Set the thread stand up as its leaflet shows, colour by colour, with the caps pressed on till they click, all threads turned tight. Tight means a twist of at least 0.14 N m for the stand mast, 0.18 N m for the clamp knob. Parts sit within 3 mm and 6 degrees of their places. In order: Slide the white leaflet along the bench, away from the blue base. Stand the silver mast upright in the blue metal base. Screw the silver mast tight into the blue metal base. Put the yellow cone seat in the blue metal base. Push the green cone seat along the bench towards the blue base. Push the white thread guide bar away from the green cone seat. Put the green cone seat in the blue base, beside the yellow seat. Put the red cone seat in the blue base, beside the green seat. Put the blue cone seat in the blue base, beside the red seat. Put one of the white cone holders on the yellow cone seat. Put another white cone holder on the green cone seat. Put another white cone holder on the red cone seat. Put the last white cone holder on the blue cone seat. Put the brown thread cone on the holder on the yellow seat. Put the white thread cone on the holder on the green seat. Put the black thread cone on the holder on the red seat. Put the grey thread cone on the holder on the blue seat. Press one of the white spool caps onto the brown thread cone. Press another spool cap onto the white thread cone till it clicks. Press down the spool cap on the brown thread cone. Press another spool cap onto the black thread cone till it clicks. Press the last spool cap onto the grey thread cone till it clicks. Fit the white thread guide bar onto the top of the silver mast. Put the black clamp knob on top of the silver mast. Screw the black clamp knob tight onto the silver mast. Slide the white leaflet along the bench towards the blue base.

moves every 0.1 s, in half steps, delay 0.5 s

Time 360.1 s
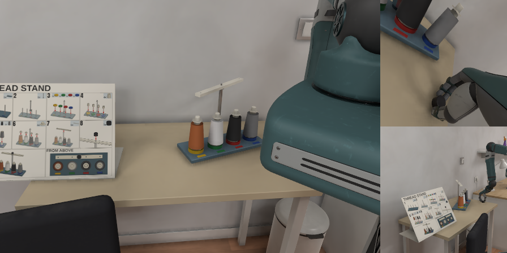C526 R595629449511599498512500599021t515527624i524563625m506564625e592489432

R461424526500488500500
R444420536500484500500
R433424543500480500500
R429426544500480500500
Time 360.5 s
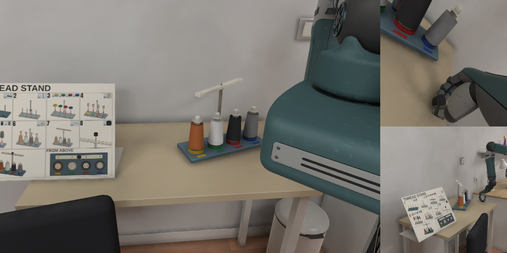C526 R594626450510599499511500599020t516528624i523564625m506564625e592485432

R426426545500480500500
R425424543500480500500
R425424543500482500500
R425424541500482500500
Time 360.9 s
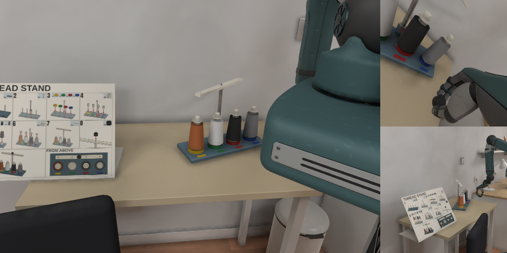C526 R584610457511599500501500600020t516528624i523563625m506564625e582469427

R425424541500482500500
R424424538500484500500
R424424538499484502500
R424422538499484502500
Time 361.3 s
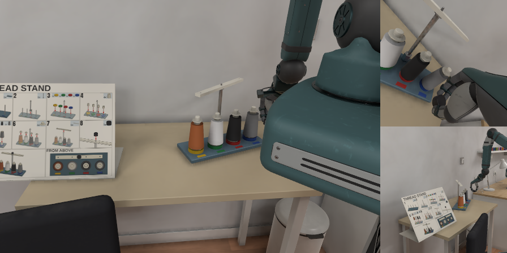C526 R570595465511599501487500599020t516528624i523563625m506564625e572456420

R425424536500486500500
R425430534500486500500
R428438531500486500500
R438458528502488501500
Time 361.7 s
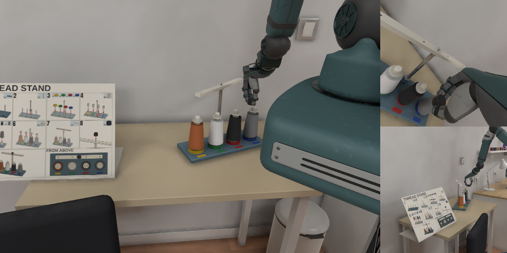C526 R555579473510599502475500597020t516528624i523563625m506564625e564446410

R450480521502492501500
R467506513499496502500
R479522506
R491520502500498500500
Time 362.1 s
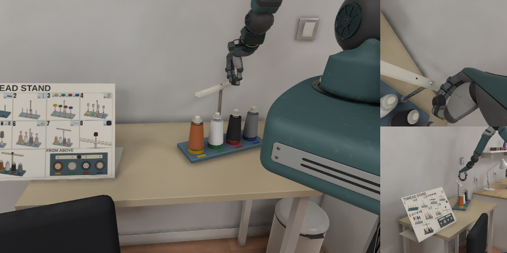C526 R540565481510599503465500594020t516528624i523563625m506564625e560441403

hold
hold
hold
hold
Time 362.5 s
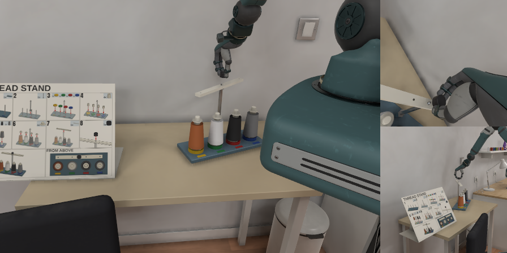C526 R533564484509599504461500592020t516528624i523563625m506564625e557442404

R500506500
R500510500498500499500
R500514500496498499500
R500512500
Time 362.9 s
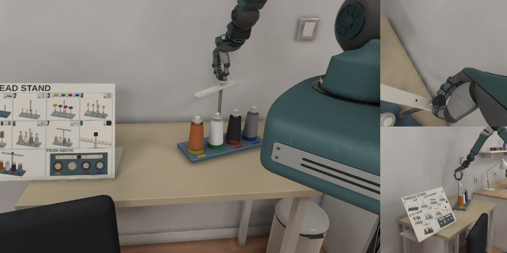C526 R533565484510599504460500592020t516528624i523563625m506564625e557443405

R500514500
R501512498500500500500
R500508500
hold
hold
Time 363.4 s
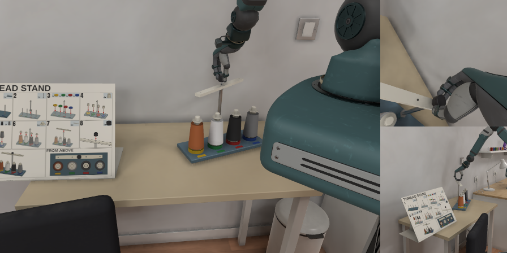C526 R533568484510599503460502592020t516528624i523563625m506564625e556444407

hold
Rt500503499i500498500m500498499
Rt500499500i500499500m500499500
Rt500498500i500502500m500502500
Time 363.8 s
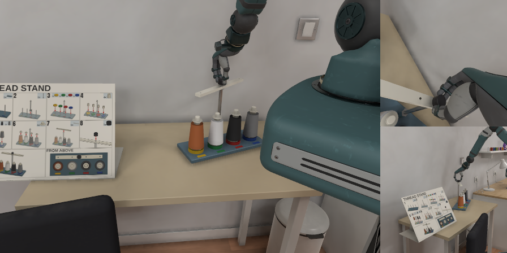C526 R533570484511599502460502592020t516528624i523564625m506564626e556445408

Rt500496500i500504500m500504500
Rt500490500i500511500m500513500
Rt500479500i500522500m500523499
Rt500470500i500531500m500527500
Rt500471499i500530499m500529500
hold
Rm500510499
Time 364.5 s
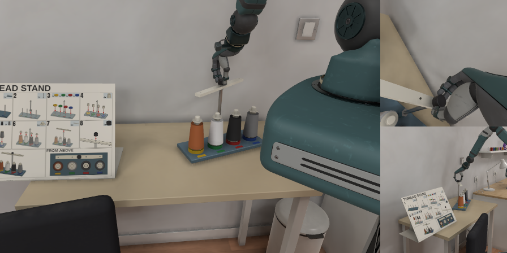C526 R533570484511599503460502592031t515523624i524569625m506569626e556445408

hold
hold
hold
hold
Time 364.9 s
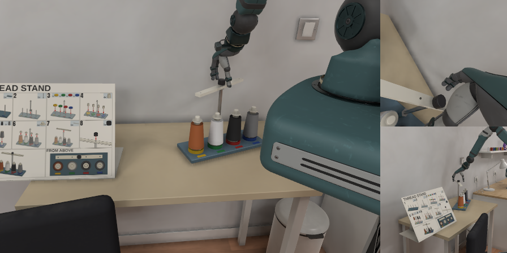C526 R533570484511599503460502592096t515490624i524604625m507603626e556445408

R500498500
R500494500
R500488500
R501480498
R501478498
R501482498
R500488500498492493500
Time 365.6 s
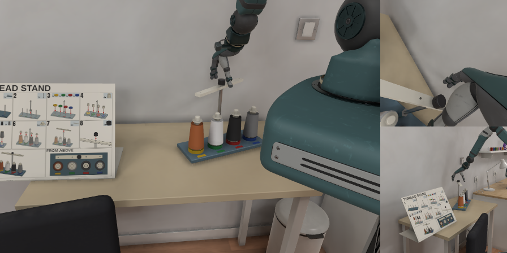C526 R533569484511599503460502592096t515488623i524606624m507606625e556445407

R499494498499476483500
R500494494498458470500
R501492490499438460500
R503490490497428453500
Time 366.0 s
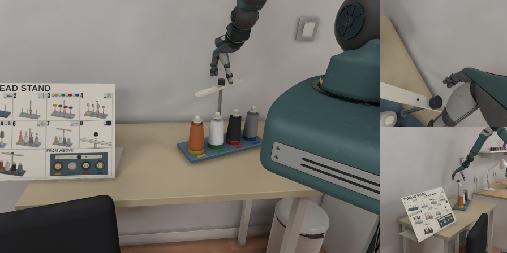C526 R533566484511599503460502592096t515488623i524606624m507606625e557443405

R507488492495424453500
R512488495493422454500
R515488498490422457500
R516488503487422459500
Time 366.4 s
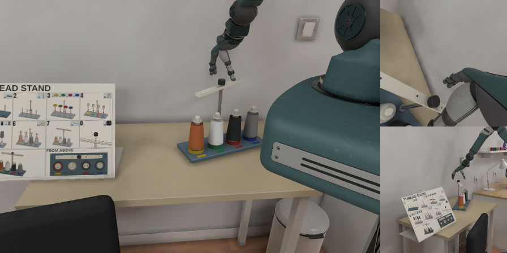C526 R533564483524597505442510581096t515488623i524606624m507606625e556442404

R516488509486420463500
R514490515485420466500
R511492520482418470500
R507492525483418472500
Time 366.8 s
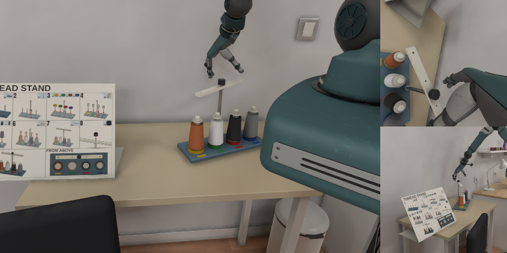C526 R536561482547585522416536540096t515488623i524606624m507606625e555442403

R504494528482418476500
R500496529483416480500
R495498530484414485500i501496502
R491500529487414488500i501494502
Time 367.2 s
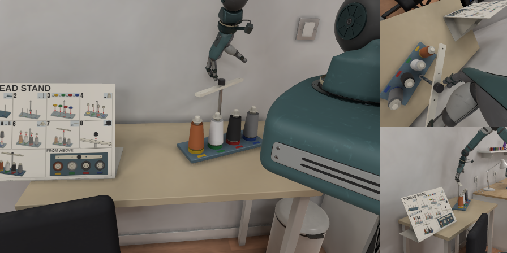C526 R539559485550576542421559487096t515488623i524606624m507606625e554444406

R488500528488412490500i501492503
R486500521492420493500m503497501
R489498517495436496500i501493503
R493500508498458499500i500502499m504495501
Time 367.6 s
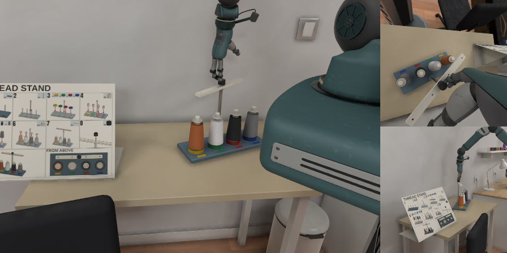C526 R537557490531575558453565440096t515488623i523611622m505607625e553449411

R499498504500478500500i500504499m505493501
Ri500504499
Rm506492501
hold
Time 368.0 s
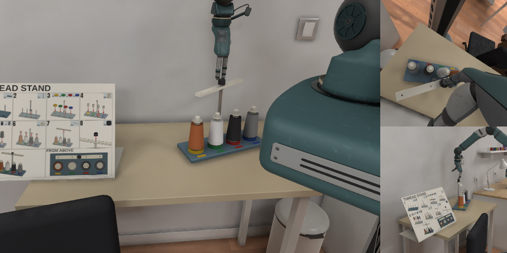C526 R532557495501579561498561421096t515488623i524602626m502610624e552452414

Rm507492502
Rm506495501
Rm500502500
Rm498504499
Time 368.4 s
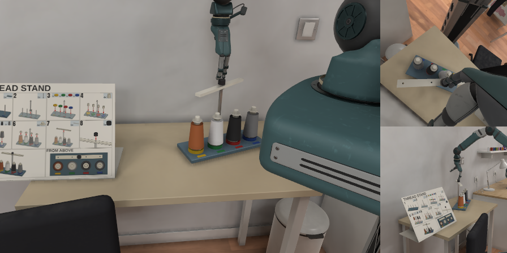C526 R531557495493580560509560421096t515488623i524606624m502609625e551453414

R498500499m498504499
R496500499
hold
R500500500
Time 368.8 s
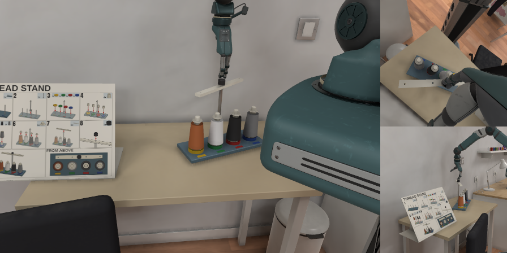C526 R532557496493580560509560421096t515488623i524605625m509602626e552452414

hold
R502502501
R502510501
R504520501500504500500
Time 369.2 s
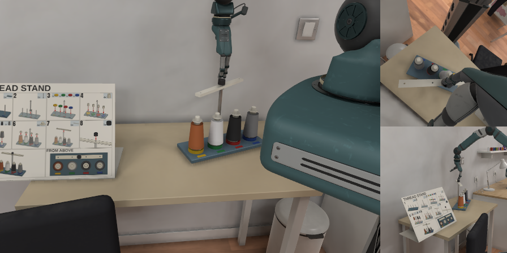C526 R531557495493580560509560421096t515488623i524605625m507606625e551452414

R512518501500526500500
R518516503500554500500i500502499m500503500
R527516502500586500500i500504499m500505501
R533514495502608501500i501505498
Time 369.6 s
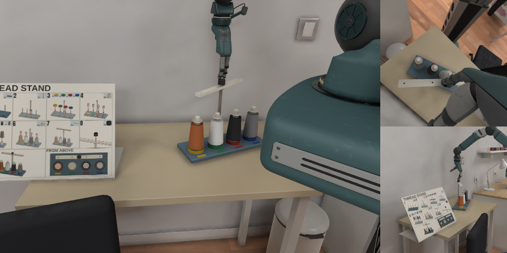C526 R531557495493580560509560421096t515488623i524605625m507606625e552453414

R535514487504620501500m500507500
R533516481504624501500i501506498
R526516474502626501500m501508499
R520516468500624500500i501505498m501508500
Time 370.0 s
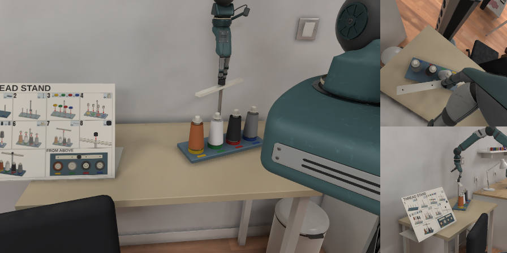C526 R534558495508580559490559420096t515488623i523602625m506603625e552454415

R512516466500624500500
R504516464500622500500i501506498m500509500
R498516464500622500500
R491516466498622499500i500507497m499511499
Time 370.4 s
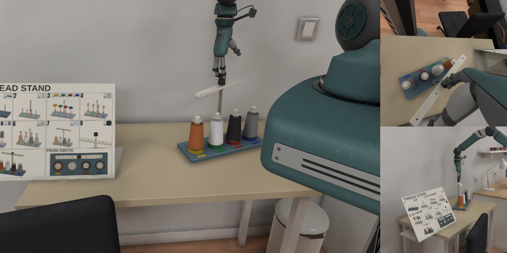C526 R542558490550580534434560455096t515488623i523604625m506604625e553454415

R482516470498622501500m499511499
R476516474496622501500m498512499
R473516479496620501500i500506498m498513498
R469514485494618500500m498514498
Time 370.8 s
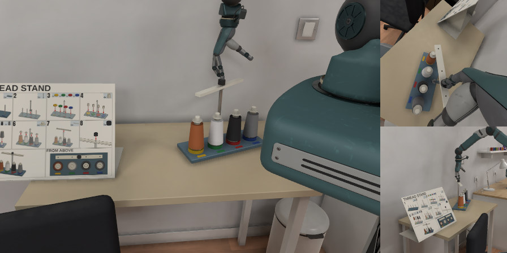C526 R543558481558580486423560520096t515488623i524604625m507603626e555451414

R467514492494618500500i500506498m499515498
R465516500494618500500m499514497
R467516507494616500500m500514497
R469516512494616500500i500498501m501515497
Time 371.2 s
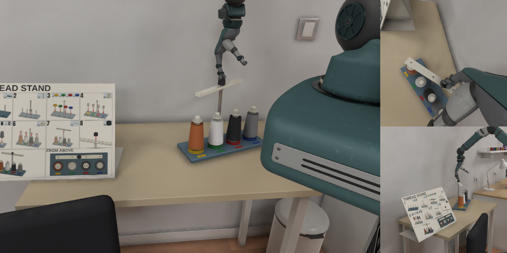C526 R538558475527581448463558573096t515488623i524605624m507602626e556449411

R472516519494616500500i500497502
R474516524494616500500m502515498
R479518527496616501500i500497501m502515498
R485518531496616499500
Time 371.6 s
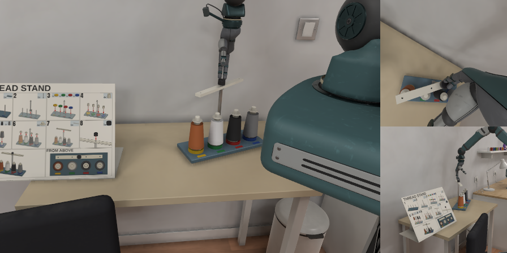C526 R529558474479581446527558577096t515488623i524610623m505604625e555447410

R492518533498618499500m503515498
R499520537498618499500m503515497
R508520536500618500500
R513520533502616501500m503514497
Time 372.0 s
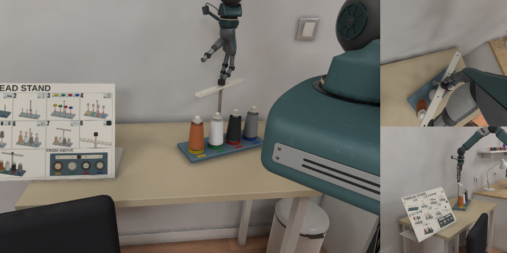C526 R524557480445580477573560533096t515488623i524607623m505606625e553448410

R515520527504600501500
R513518520504574501500m504514498
R509508513504542501500
R502498507504512501500
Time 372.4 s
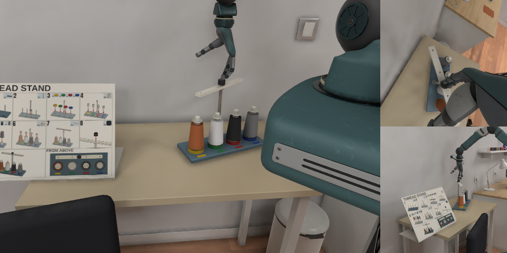C526 R523557488445580523574559468096t515488623i524606624m505606625e552451412

R496500501506478502500
R490502493504448501500m503508498
R485504481504416501500m503506498
R482506476502394501500m502504498
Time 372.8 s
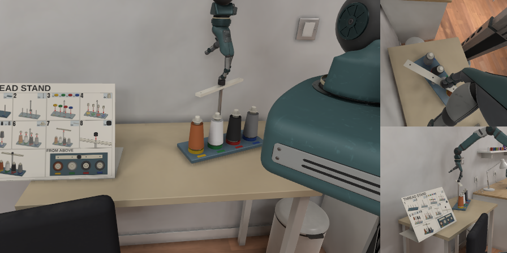C526 R527557493470581550541558430096t515488623i524606624m506608625e551452414

R484504468502382501500m501503498
R492504464502380501500m501503498
R498504464502382501500m500502499
R504502464500382500500m500501500
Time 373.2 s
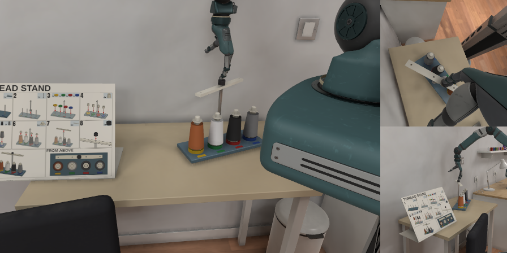C526 R525556492460581544554559440096t515488623i524606624m508613625e552451412

R512502466500384500500m499501500
R519502470500384500500m499500500
R526502476500384500500m499500500
R529502479500386500500m499500500
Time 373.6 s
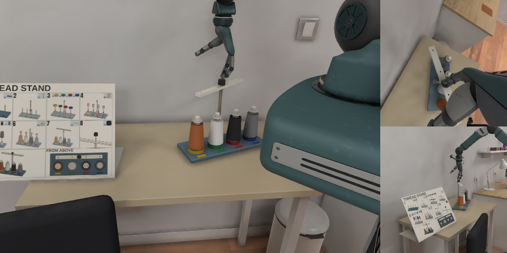C526 R522557484440580501580560498096t515488623i524606624m508611624e553448410

R531500486500386500500m499499500
R534500491500384500500m499499500
R535500500500384500500m499498500
R536502506500384500500
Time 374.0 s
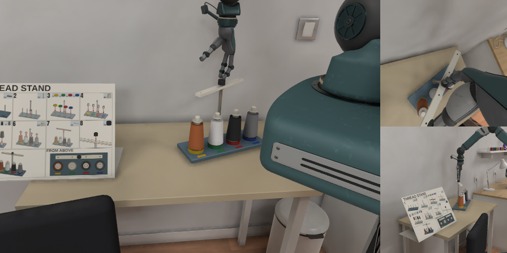C526 R525557476458580457556560557096t515488623i524606624m508610625e555447410

R533500514500384500500
R529500521500382500500
R524500526500382500500
R518502530500380500500
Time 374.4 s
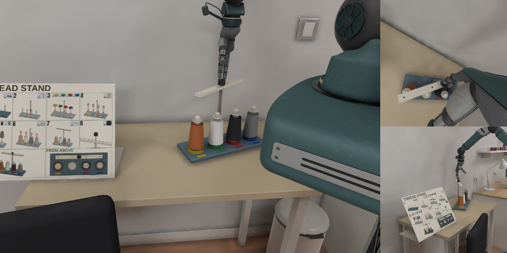C526 R534557473503580440496560580096t515488623i524606624m506608625e556448411

R511500534500380500500
R504500537500378500500
R496500536500378500500
R490500535500378500500
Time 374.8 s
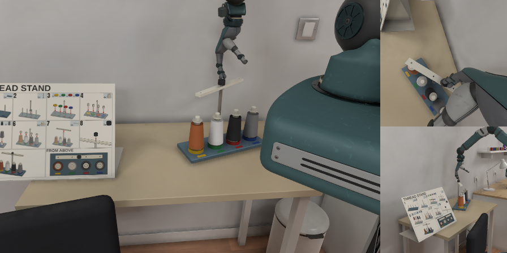C526 R542557477546580461439560552096t515488623i524606624m506607625e556450413

R482500532500378500500
R476500526500378500500
R469500520500378500500
R466500515500382500500
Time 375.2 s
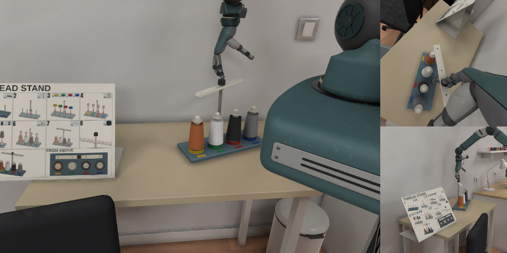C526 R544557486559580509421560488096t515488623i524606624m506607625e554453415

R471500508500400500500
R478500504500424500500
R487500500500458500500
R496500501500484500500
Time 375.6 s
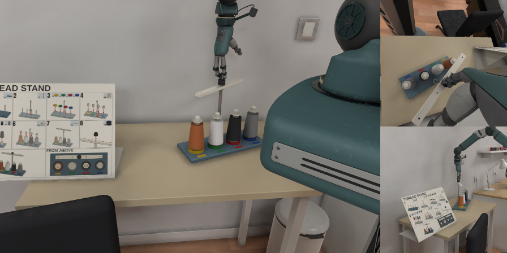C526 R539557494532580551458560432096t515488623i524606624m506607625e553453415

hold
R500498500
R500500500
R500510500
